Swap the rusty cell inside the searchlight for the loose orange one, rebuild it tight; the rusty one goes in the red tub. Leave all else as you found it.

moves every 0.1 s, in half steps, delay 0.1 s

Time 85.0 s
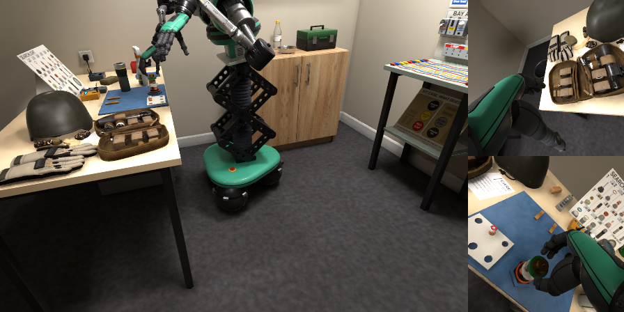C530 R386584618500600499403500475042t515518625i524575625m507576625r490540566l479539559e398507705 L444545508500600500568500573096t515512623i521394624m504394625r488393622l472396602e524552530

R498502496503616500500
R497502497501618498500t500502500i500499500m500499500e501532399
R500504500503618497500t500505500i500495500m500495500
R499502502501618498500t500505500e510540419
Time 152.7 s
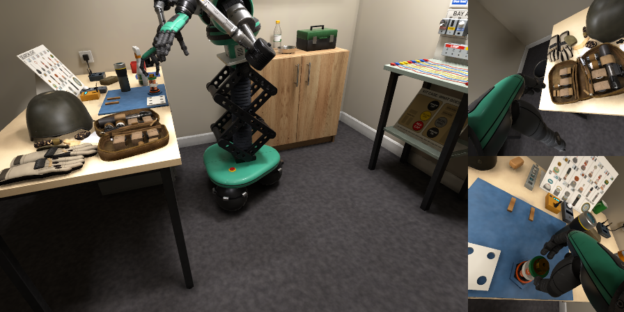C530 R387584618500600501401500483041t515519624i524575625m506575625r490540566l479539559e400498700 L443545507500600500569500573096t515512623i521394624m504394625r488393622l472396602e524552530

R500498506497386500500
R500500506498390499500e520474563
R497498503498404499500
R497496500497430500500e515452498
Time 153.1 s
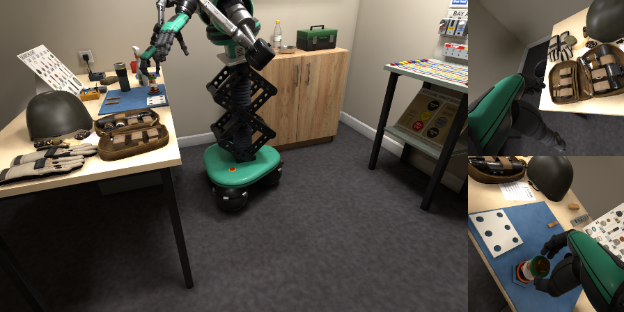C530 R388585619500600501441501419041t515519624i524575625m506575625r490540566l479539559e403493713 L443545508500600500568500573096t515512623i521394624m504394625r488393622l472396602e524552530

R497498500497450500500
R494498500498462499500
R493498499500464500500
R494498500499464502500
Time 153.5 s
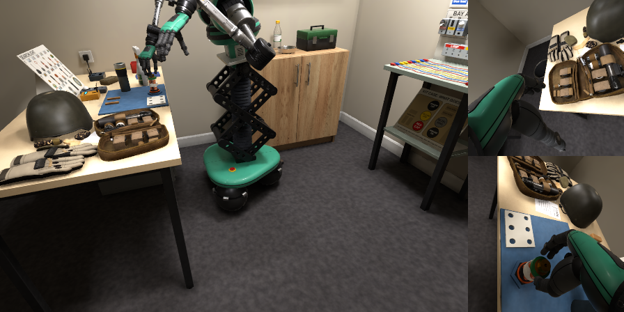C530 R387584619500600500473501404041t515519624i524575625m506575625r490540566l479539559e405486709 L444545507500600500568500573096t515512623i521394624m504394625r488393622l472396602e524551530

R499500502500456500500e481596558 Le500500500
R499500504500442500500e481628558
R496500505500430500500e487630539
R496500505500422500500e489610504
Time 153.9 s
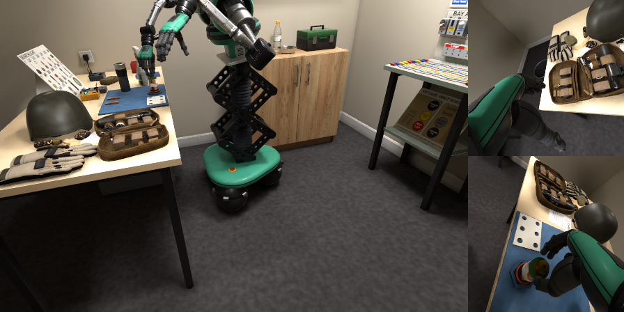C530 R387584619500600500507500400041t515519624i524575625m506575625r490540566l479539559e401507718 L443545508500600500568500573096t515512623i521394624m504394625r488393622l472396602e524551530

R497502503500406500500
R497500500499392502500
R497500497499384502500e483530405
R498500496500382500500
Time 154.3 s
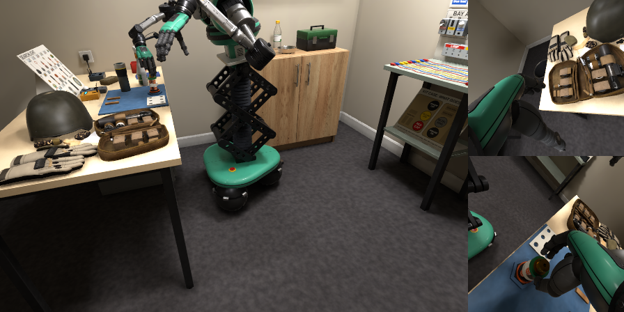C530 R386584620500600500567500426041t515519624i524575625m506575625r490540566l479539559e398520708 L443545507500600500568500573096t515512623i521394624m504394625r488393622l472396602e524552530

R498500496502382501500e494504377
R498502496502384501500t500503500i500496500m500497500
R497502497502384504500t500504500i500495500m500496500
R498504496502382504500i500495500m500496500e517492393
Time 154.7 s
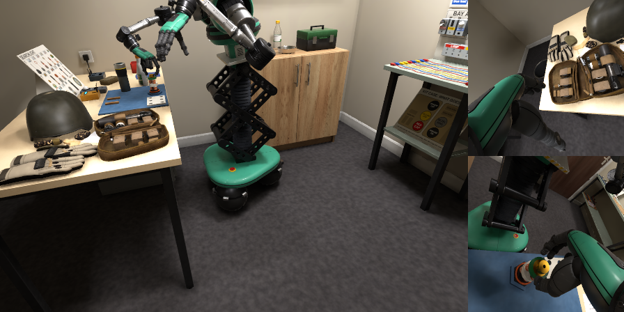C530 R386584619501600499600499497038t515520624i524573625m506574625r490540566l479539559e398522685 L443545507500600500568500573096t515512623i521394624m504394625r488393622l472396602e524551530

R498504496502382504500t500503500i500495500m500496500
R497500495503396505500t500503500i500495500m500496500
R497500497503438505500i500495500m500496500
Rt500503500i500495500m500496500
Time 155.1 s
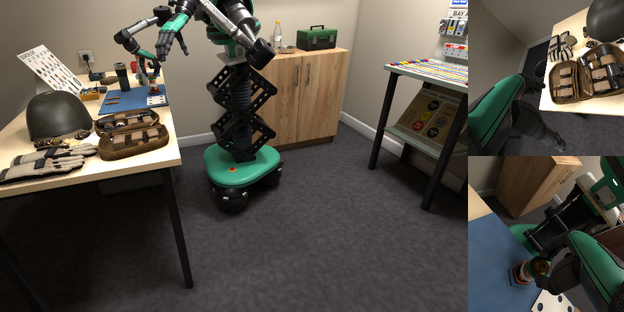C530 R386585618502600499575499566028t515524624i524566625m506568625r490540566l479539559e402520672 L443545507500600500568500573096t515512623i521394624m504394625r488393622l472396602e524551530

Rt500503500i500495500m500496500
R497498500502502501500t500503500i500499499m500496500
Rt500503500i500500499m500496500
R500500500500504500500t500504500i500501500m500501500e498492499
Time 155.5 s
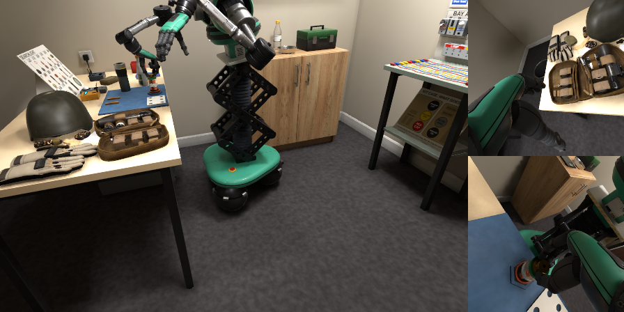C530 R385585618501600500574500568021t515527624i524563625m506564625r490540566l479539559e402520671 L443545508500600500568500573096t515512623i521394624m504394625r488393622l472396602e524551530

R500500500t500501500i500499500m500499499e499492502
R500500500500516500500t500504499i499497499m500496498r500500499
R499498502500556500500t501508497i499494498m500492497r500500497l500500498
R499500504500596500500t501511497i499494498l501500497e484510561
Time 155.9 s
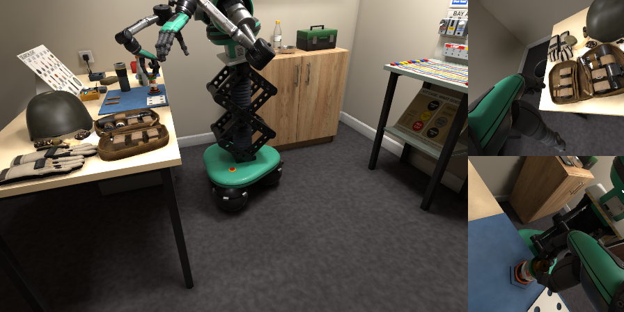C530 R385585618500600500579500561020t515529624i524563625m506564625r490540565l479539559e401520673 L443545507500600500568500573096t515512623i521394624m504394625r488393622l472396602e524552530

R500500506500616500500i499495499m500493498r500500497
R503498505500620500500r500500497l501501497
R502498504498620499500e488502617
R502498504498620499500r500500497l500500498
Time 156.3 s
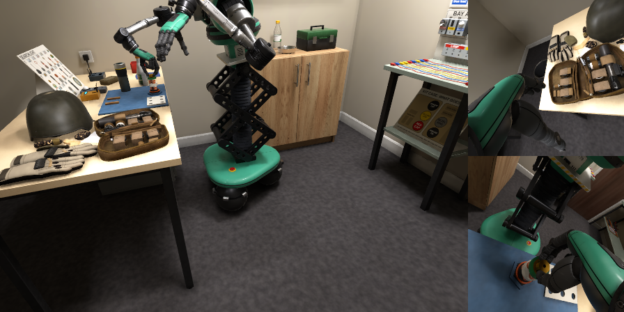C530 R386585619499600501599501488018t515529624i523562625m507564625r490540561l479539555e398521692 L443545507500600500569500573096t515512623i521394624m504394625r488393622l472396602e524552530

R502498504498618499500r500501497l500500498e505488619
R503498503498614499500
R503498503497606500500e517472592
R504498501497600500500r500501498l500501499
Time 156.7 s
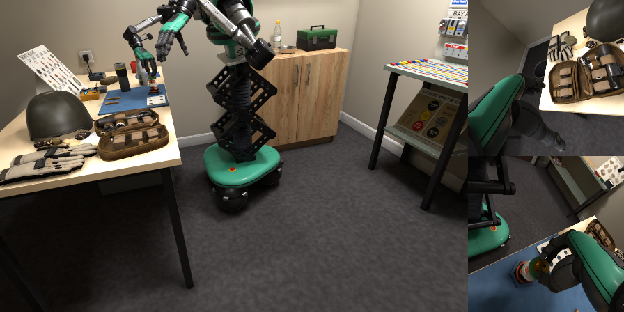C530 R386585619500600501561501421018t514529624i523562625m507564625r490541558l479540553e400518713 L443545507500600500568500573096t515512623i521394624m504394625r488393622l472396602e524552530

R503498500497594500500
R504498498498586499500e512432529
R503498500498576499500t503510498r500501499l500501499
R503498500500568500500
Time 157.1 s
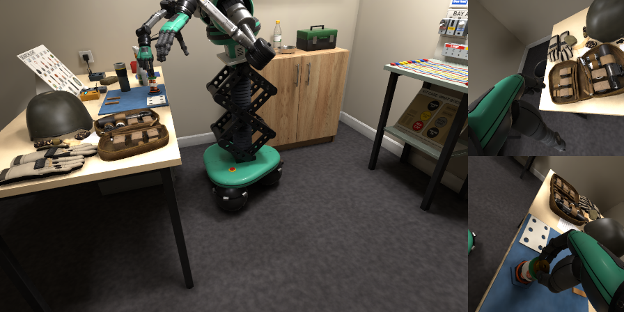C530 R387585619500600500503500400018t514529624i523562625m507564625r490542557l478541552e402506720 L443545507500600500568500573096t515512623i521394624m504394625r488393622l472396602e524552530

R506500500500566500500e503486503
R506500500500572500500e499538513
R503500500500580500500
R498500499500586500500
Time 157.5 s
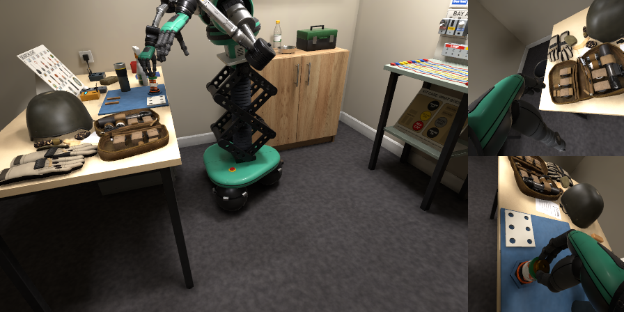C530 R387585619501600500456501410018t515529624i523562625m507563625r490542556l478541551e402509721 L443545507500600500569500573096t515512623i521394624m504394625r488393622l472396602e524552530

R500500497502590501500
R501500496502594501500
R501500496502598501500e481520425
R500502497502604501500
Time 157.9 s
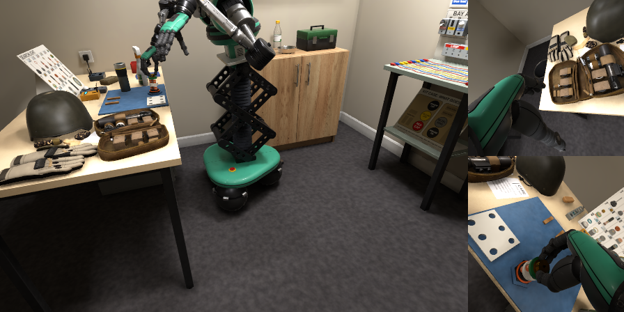C530 R387585618501600499412501453018t516529624i523562625m507563625r490542556l478541551e399514711 L443545507500600500568500573096t515512623i521394624m504394625r488393622l472396602e524552530

R500500497503610500500e489514394
R500500497503616500500e496514390
R500500497503618500500t501511497r500501499e503514391
R500502497503620500500e508514400
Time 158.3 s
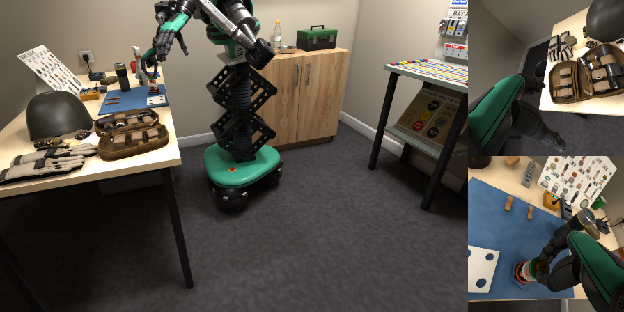C530 R386585618500600499404501528018t516529624i523562625m507563625r490542556l478541551e398517691 L443545507500600500568500573096t515512623i521394624m504394625r488393622l472396602e524551530

R500500500501620498500e513502410
R500500500501620498500e517478417
R500500500501610498500t501507498i500497499m499495498e519466426
R500498497501570498500t500502500i500499500m500498500
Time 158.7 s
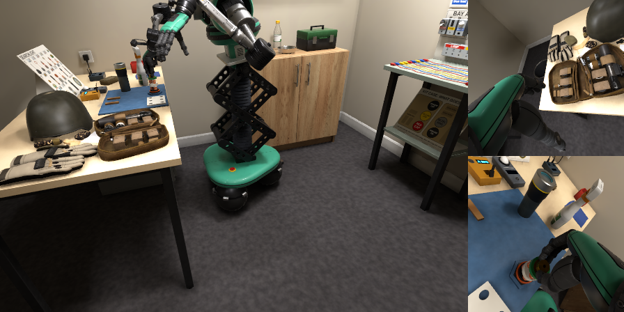C530 R385585618500600499455501589018t515529624i523562625m507564625r490543556l478541551e400514675 L443545507500600500568500573096t515512623i521394624m504394625r488393622l472396602e524551530

R501498498501530498500t500499500i500501500m500501500
Rt500499500i500501500m500501500
R502500501500502500500t500498500i500502500m500502500
Rt500497500i500503500m500502500
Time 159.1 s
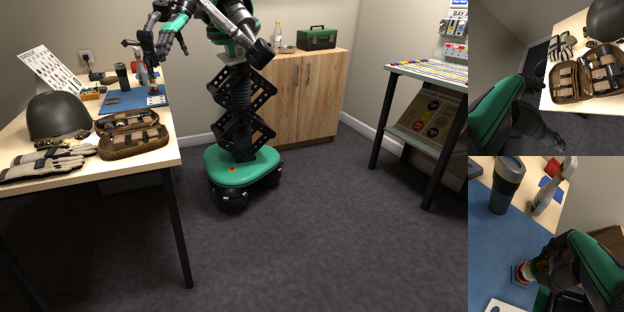C530 R386585618500600500476500597022t515528624i524564625m506566626r490543556l478541551e401514672 L443545507500600500568500573096t515512623i521394624m504394625r488393622l472396602e524551530

Rt500494500i499507500m500506499r500499502l500499501
Rt500492500i500510500m500509499r500498504l500499503
Rm500507500
Rr500499506l501499505
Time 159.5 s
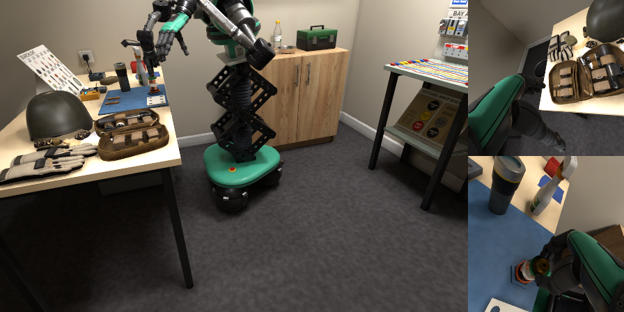C530 R386585618500600500476500597037t515521624i524573625m507574625r490541558l478540553e401514672 L443545507500600500568500573096t515512623i521394624m504394625r488393622l472396602e524551530

R500500500500492500500
R501498498500456500500l500500503e497476513
R501496498500414500500r500500502l500500502
R503496500500390500500r500500502l500500502
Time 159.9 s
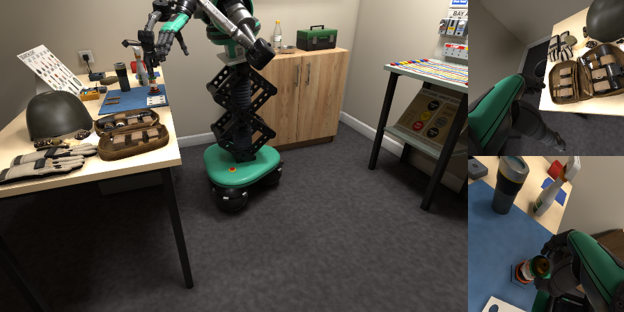C530 R386585617500600500458500591041t515519624i524575625m507575625r490541564l478540557e400510675 L443545507500600500569500573096t515512623i521394624m504394625r488393622l472396602e524552530

R504496501499384502500e490456563
R505496504499384502500r500500501
R505496504500386503500e497456580
R503498503502386501500
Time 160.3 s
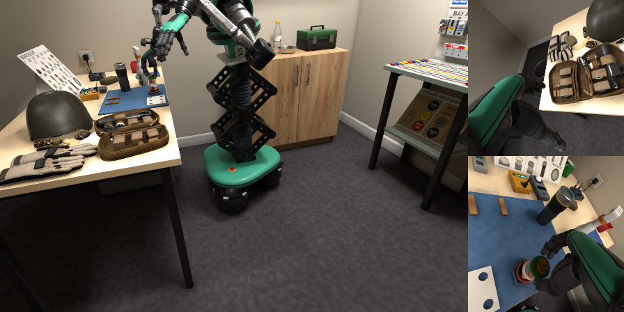C530 R386585618500600500406500533041t515519624i524575625m507575625r490541565l478540559e399502689 L443545507500600500569500573096t515512623i521394624m504394625r488393622l472396602e524551530

R503498503500384500500e505470597
R502498504498384499500
R502498504497386500500e515482595
R499498504497390500500
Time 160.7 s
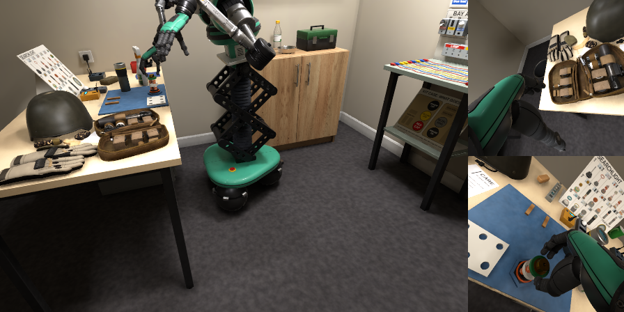C530 R387584618500600501411501455041t515519624i524575625m507575625r490541566l478540559e401497707 L443545507500600500569500573096t515512623i521394624m504394625r488393622l472396602e524552530

R499498504498394499500e520464544
R496496502497416500500
R496496499497440500500e515448483
R497500500498458499500
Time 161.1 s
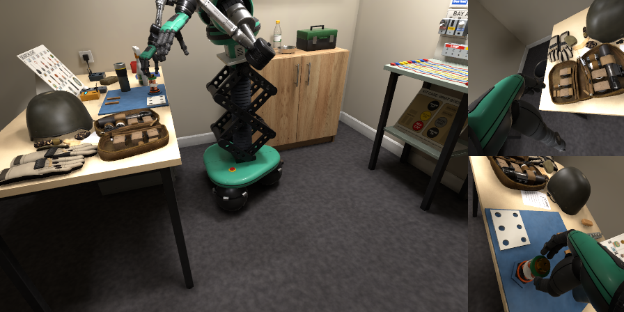C530 R387584619500600500457500410041t515519624i524575625m507575625r490541566l478540559e404490712 L443545507500600500568500573096t515512623i521394624m504394625r488393622l472396602e524551530

R493498499499462502500
R494498500499462502500e494524516
R496500502500460500500
R499500504500450500500e481614555
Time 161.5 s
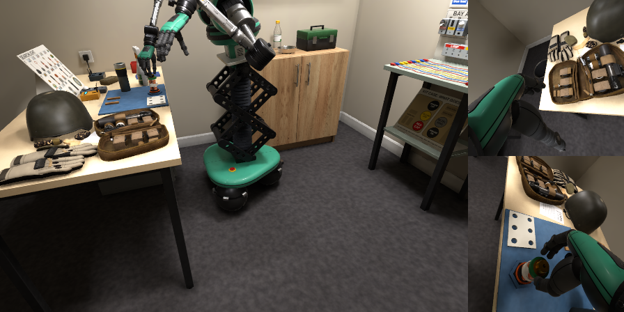C530 R387584619500600500483500401041t515519624i524575625m507575625r490541566l478540559e403492713 L443545507500600500568500573096t515512623i521394624m504394625r488393622l472396602e524552530

R499500504500436500500e484630542
R496500505500426500500e488624519
R496500502500412500500
R497502500500396500500
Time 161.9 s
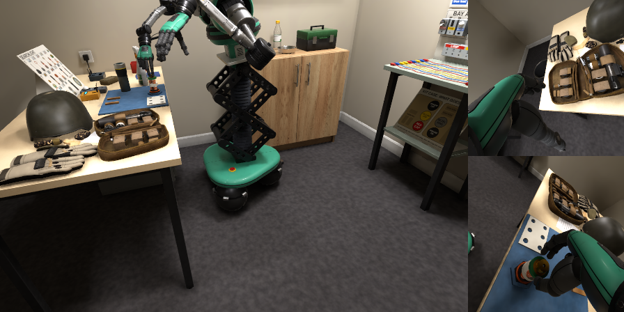C530 R387584619500600500528500404041t515519624i524575625m507575625r490541566l478540559e401515717 L443545508500600500568500573096t515512623i521394624m504394625r488393622l472396602e524552530

R498498499499386502500
R498500499499382502500e485522396
R497500497502382501500
R498502496502382501500t500501500i500499500m500498500e499500377
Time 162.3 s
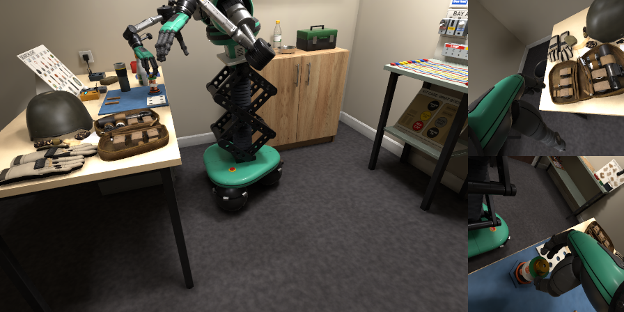C530 R386584619500600499587499451041t515519624i524575625m507575625r490541566l478540559e398521699 L443545507500600500568500573096t515512623i521394624m504394625r488393622l472396602e524552530

R498504496503384503500t500505500i500495500m500495500
R498502496502384504500m500495500
R497502495502382504500t500504500i500495500m500495500e521488401
R498502496502384504500t500504500i500495500m500495500
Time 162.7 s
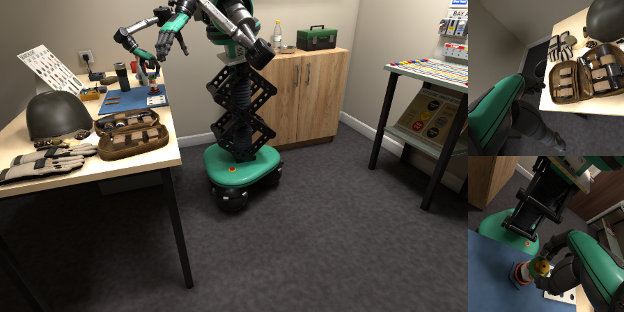C530 R386585619501600498596499529032t515523624i524570625m507570625r490541566l478540559e400521678 L443545507500600500568500573096t515512623i521394624m504394625r488393622l472396602e524552530

R497500497503420505500i500495500m500495500
R498500499505464504500t500504500i500495500m500495500
Rt500504500i500495500m500495500
R497500500500502503500t500504500i500495500m500494500
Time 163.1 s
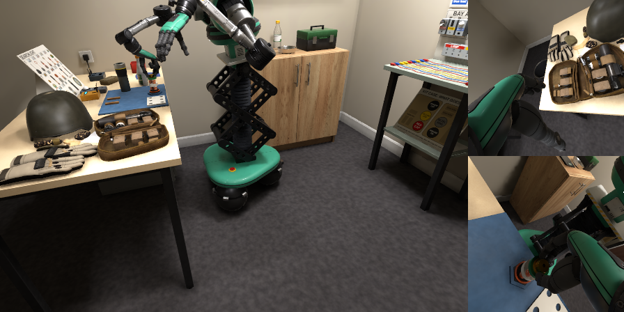C530 R386585618501600500573499568022t515527624i524565625m507565626r490541566l478540559e402520671 L444545507500600500569500573096t515512623i521394624m504394625r488393622l472396602e524551530

Rt500501500i500499500m500499500
Rt501506498i499498499m500497498
R498500499500502500500t502511497i499496498m499495497r500500497l501500498
R500500500500506500500t502513497i499494498m499493497
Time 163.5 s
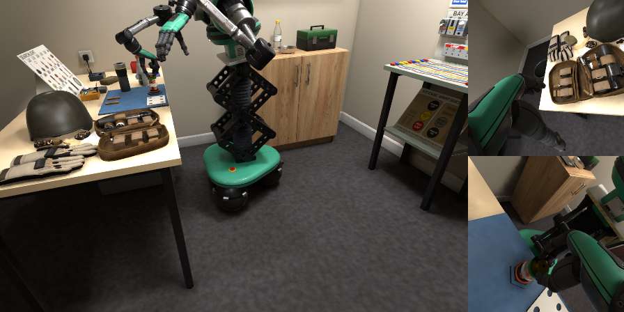C530 R385585618500600500574500568020t515528624i524563625m507563626r490541565l478540559e402520671 L444545507500600500568500573096t515512623i521394624m504394625r488393622l472396602e524552530

R500500503500540500500r500500497l501500497e492500515
R499500504500582500500i499494498r500500497
R499498504500612500500t501511497l500500498
R500498506500620500500r500500497l500500498e481508598
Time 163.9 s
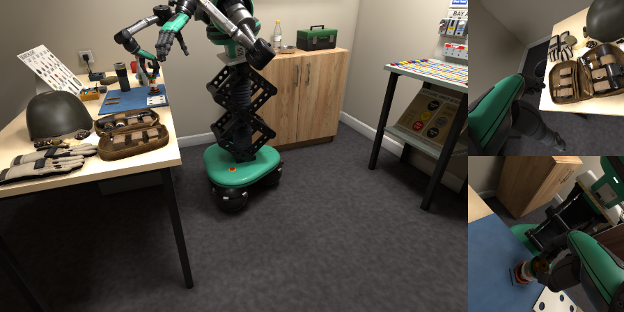C530 R385585618500600500593500537019t515529624i524563625m506563625r491541561l479540556e399521679 L444545507500600500568500573096t515512623i521394624m504394625r488393622l472396602e524552530

R502498504498620499500
R502498504498620499500r499501497l500501498e493496619
R505498504498618499500
R502498504498616499500r500501498l500501498e509484614
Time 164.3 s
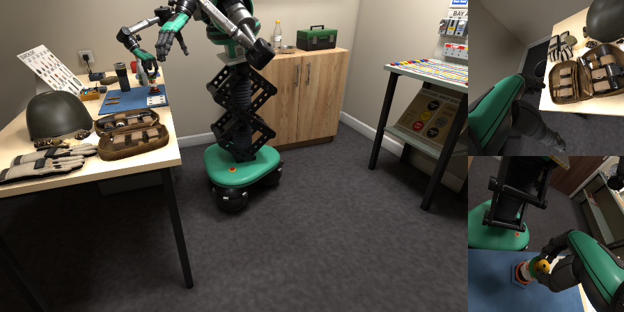C530 R386585619499600501590501457019t514529624i524563625m506563625r490541558l479540553e398521701 L443545507500600500568500573096t515512623i521394624m504394625r488393622l472396602e524551530

R503498503497610497500
R503498503497604497500
R504498501497596500500r499501499l500501499e517456563
R504498498499590502500
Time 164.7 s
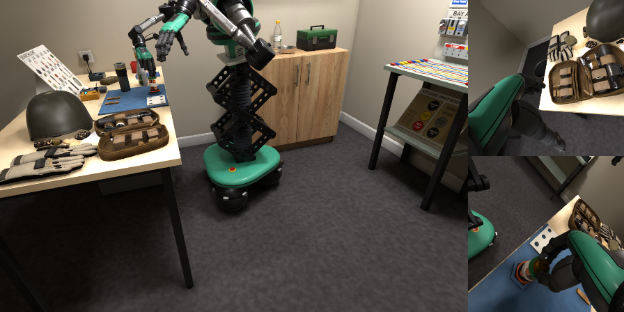C530 R386585619500600501537500407019t514529624i524562625m506563625r490542557l478541552e401515718 L443545507500600500568500573096t515512623i521394624m504394625r488393622l472396602e524552530

R504498498500580500500e509422511
R504498498498572499500
R506498500498566499500e506462500
R506500500500568500500e501524511
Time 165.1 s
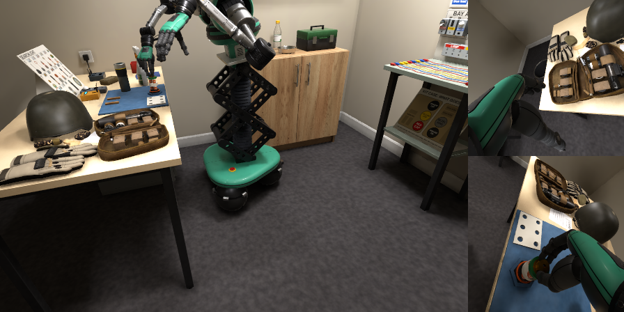C530 R387585619500600501484501401019t514529624i524562625m506563625r490542556l478542551e402503719 L443545507500600500568500573096t515512623i521394624m504394625r488393622l472396602e524551530

R503500500500576500500e498552511
R500500500500584500500
R500498497500588500500
R501500496502592501500
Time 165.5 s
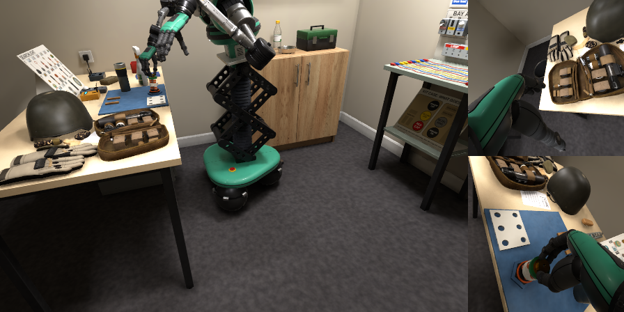C530 R387585619501600500436501423019t514529624i524562625m506563625r490542556l478542551e401512719 L443545508500600500569500573096t515512623i521394624m504394625r488393622l472396602e524551530

R501500496502596501500e480518429
R501500496502602501500t503512497r500501500
R498500496502608501500e485518399
R500500497503614500500e493514390
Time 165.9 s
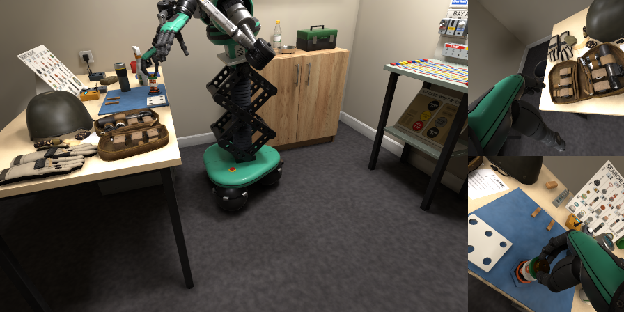C530 R387585618501600499402500480019t514529624i524562625m506563625r490543556l478542551e398516703 L443545507500600500568500573096t515512623i521394624m504394625r488393622l472396602e524552530

R500500497503618500500e500518391
R500500497503620500500e507510395
R498500499501620498500e511508406
R500500500501620498500e516488413
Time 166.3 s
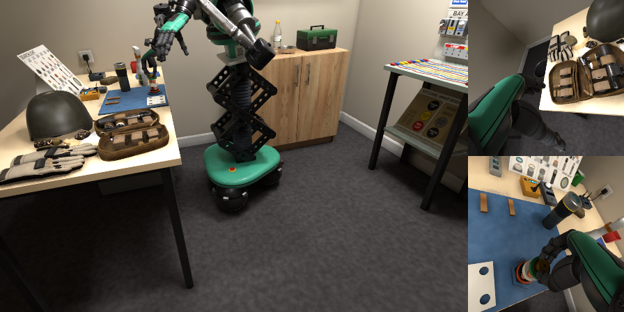C530 R386585618500600499418501558019t515529624i524562625m506563625r490543556l478542551e398518683 L443545507500600500568500573096t515512623i521394624m504394625r488393622l472396602e524551530

R500500500503618497500t502511497i499495499e519472421
R498498499501588498500t501505499i500498500m500497499e516468442
R498498499501544498500t500499500i500500499m500501500
R500498500501514498500i500501500
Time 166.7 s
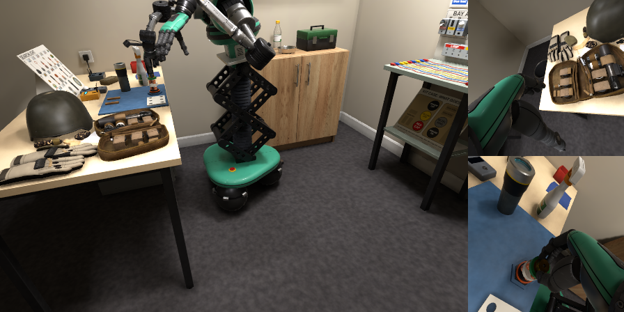C530 R385585618500600500474500596019t514529624i524563625m506564625r490543556l478542551e401513673 L443545507500600500568500573096t515512623i521394624m504394625r488393622l472396602e524551530

Rt500498500i500502500m500501500
R503500500500502500500t500498500i500502500m500502500
Rt500496500i500504500m500503500
Rt501491500i500509500m500510499r500498503l501498502
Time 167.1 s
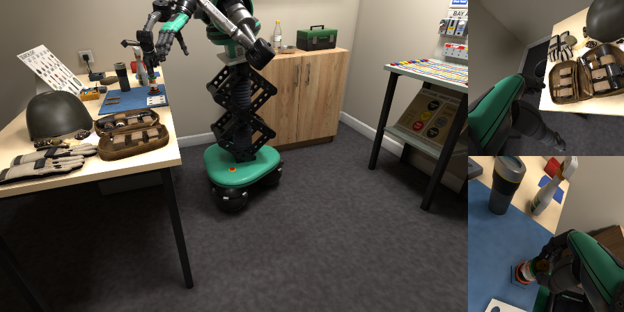C530 R386585618500600500477500597025t514526624i524566625m506567626r490543556l478542551e401514672 L443545507500600500568500573096t515512623i521394624m504394625r488393622l472396602e524551530

Rr500499503l500499503
Ri500506500m500506500r500498506l501498505
R500498500500498500500m500501500r500499505l500499503
R500498500500468500500r500500504
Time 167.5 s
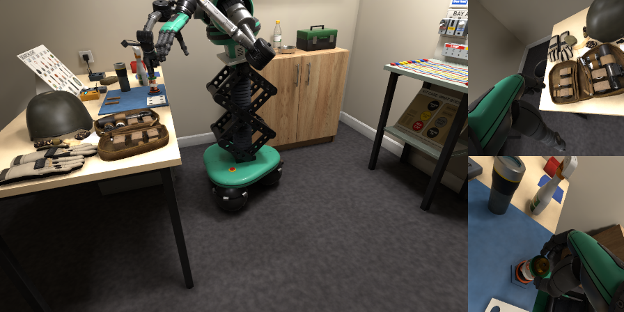C530 R386585618500600500477500597042t515518624i524575625m506576625r490541561l478540555e401514672 L443545507500600500568500573096t515512623i521394624m504394625r488393622l472396602e524551530

R500498500500424500500r500500502l500500502e493466526
R503498500500394500500r500500502
R504496501499386502500r500500502
R506496502499384502500r500500502l501500502e490458571
